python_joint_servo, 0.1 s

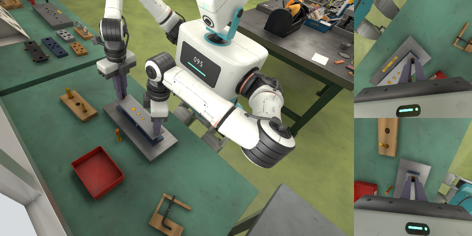R joints 141 28 -129 108 -50 71 137, 405 -139 112, 0 0 -100, -98 -19 0, 12. L joints 108 28 -88 107 -72 95 -132, 388 80 111, 0 0 -100, 54 84 0, 12. Torso joints 222. Base. Camera 631 392 647, -48 -44 -76, -77 63 12
right.servo_j([2.459, 0.492, -2.257, 1.893, -0.868, 1.236, 2.386])
right.gripper.move(0.012)
left.servo_j([1.888, 0.495, -1.532, 1.872, -1.249, 1.663, -2.310])
left.gripper.move(0.012)
torso.move(0.222)
base.move(0.000, 0.000, 0.000)

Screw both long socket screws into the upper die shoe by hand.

right.servo_j([2.451, 0.498, -2.248, 1.895, -0.877, 1.240, 2.352])
right.gripper.move(0.022)
left.servo_j([1.897, 0.494, -1.542, 1.873, -1.243, 1.656, -2.270])
left.gripper.move(0.027)
